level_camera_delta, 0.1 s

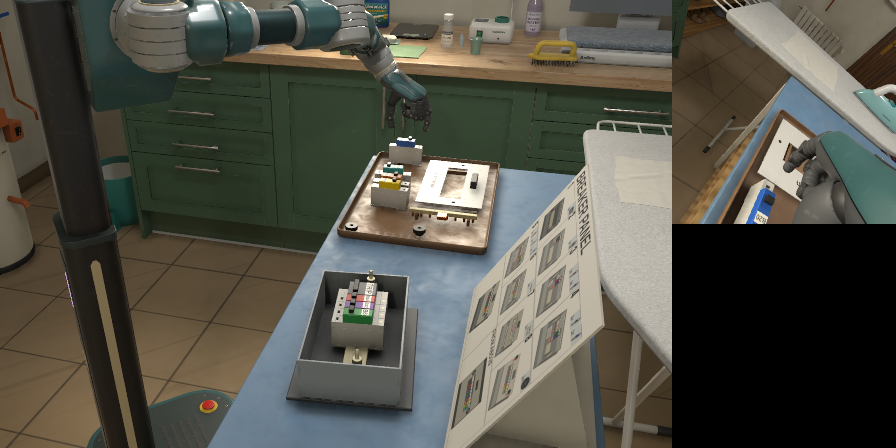R 171 588 1560, -1 100 0, 96 1 -27, 45, tips 15 5 124, 15 88 125, 7 44 74, -10 41 66, -22 39 59. Base. Camera 695, 0 48 88, 100 1 0

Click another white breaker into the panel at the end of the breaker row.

R501507500500500499499t500499500i500500500m500500500r500500500l501499500 B500500500
